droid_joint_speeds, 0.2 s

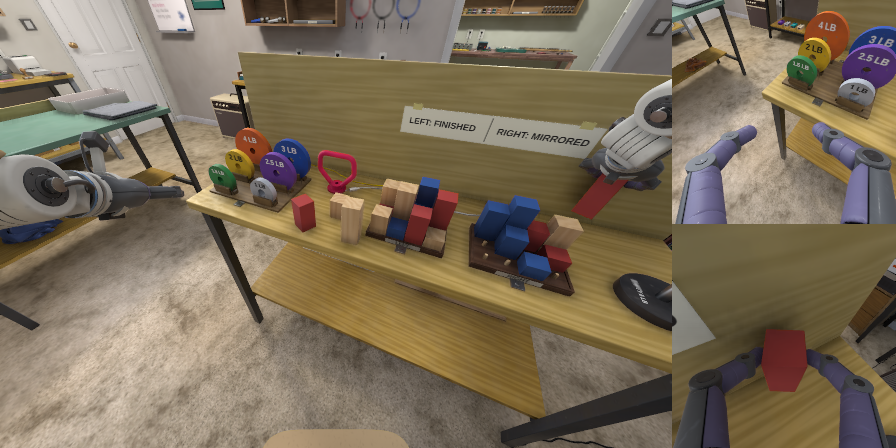R joints 123 45 -124 67 -69 -30 -110, 579 -622 151, 47 -67 -57, -82 -58 0, 37, tips 0 -27 146, 0 27 146. L joints 142 50 -125 131 -69 -31 -95, 504 354 159, 81 14 -57, 18 -98 0, 60, tips 0 39 146, 0 -37 147. Torso joints 366. Base. Head 0 41. Camera 122 -1 422, 75 0 -66, 0 -100 0

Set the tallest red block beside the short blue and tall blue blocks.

[0.47, -0.03, 0.17, 0.23, -0.47, 0.12, -0.06, 0.82, 0.000, 0.000, 0.000, 0.000, 0.000, 0.000, 0.00, 0.00, 0.00, 0.00, 0.00, 0.00, 0.00, 0.52, 0.000, 0.000, 0.000, 0.000, 0.000, 0.000, 0.000, 0.000, 0.000, 0.00, 0.00, 0.00]
